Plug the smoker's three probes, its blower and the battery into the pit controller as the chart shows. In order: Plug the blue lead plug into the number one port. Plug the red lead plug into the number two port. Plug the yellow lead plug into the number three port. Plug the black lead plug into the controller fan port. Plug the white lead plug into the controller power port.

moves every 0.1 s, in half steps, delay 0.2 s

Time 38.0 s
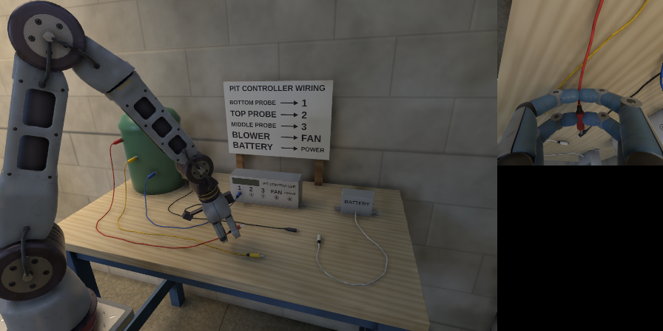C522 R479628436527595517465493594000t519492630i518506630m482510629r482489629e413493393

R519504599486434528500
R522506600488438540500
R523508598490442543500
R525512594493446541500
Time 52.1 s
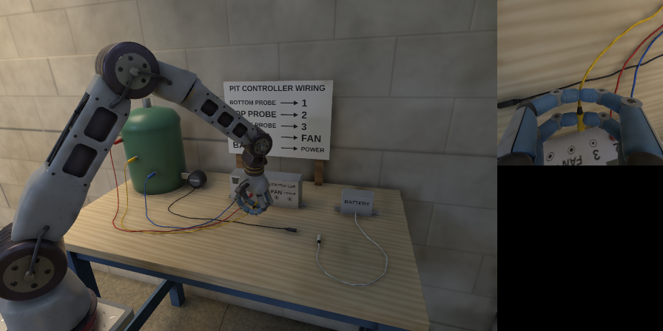C522 R496628465487598513415482549000t519493630i518506630m482510629r482490629e437510411

R513516536
R505506519501498502500
R502504509
hold
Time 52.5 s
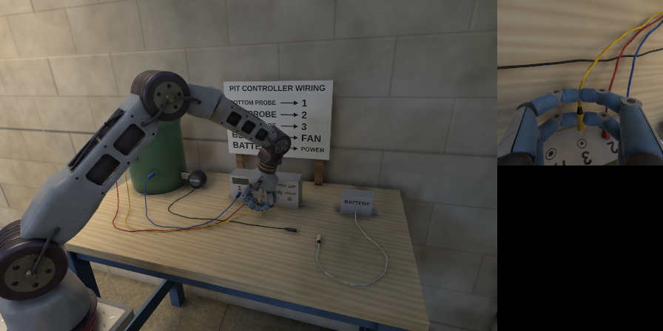C522 R498632476472596508411471535000t519493630i518506631m482510629r482490629e449524421

hold
hold
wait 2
R502500503
R503500508
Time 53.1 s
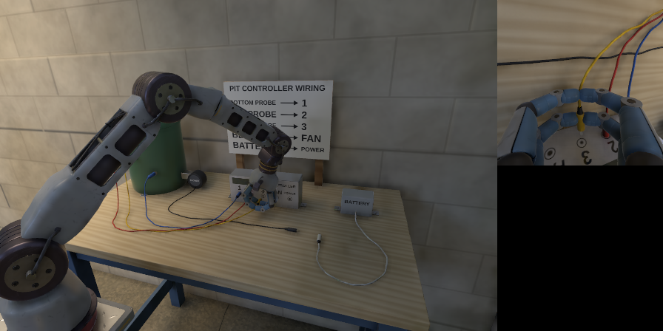C522 R499632476472596509411471535000t519493630i518506631m482510629r482490629e449525422

R503500510500502500500
R503500510
R505500509
R505500509
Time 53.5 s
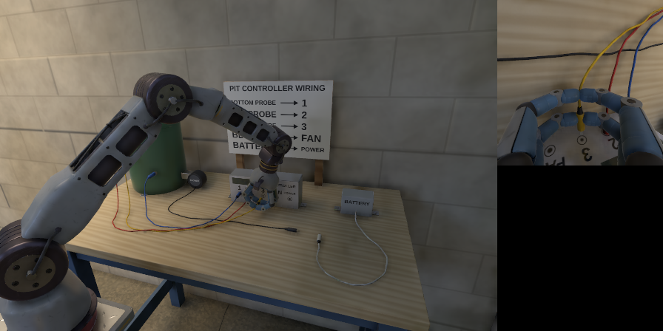C522 R499632478472596509411471536000t519493630i518506631m482510629r482490629e450526423

R503500510
R503500510
R503500510
R506500511
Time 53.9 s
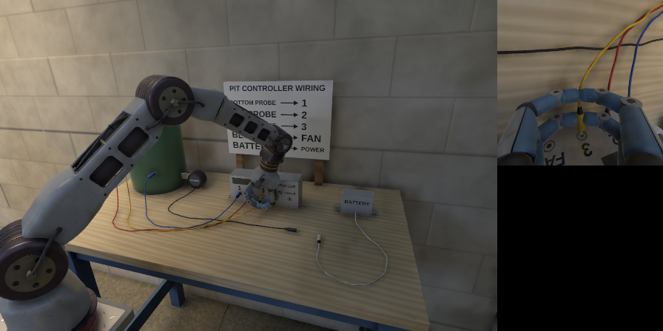C522 R500632480472596509411471536000t519493630i518506631m482510629r482490629e450527424

R506500511
R504498512
R504498512
R504500512m500477484
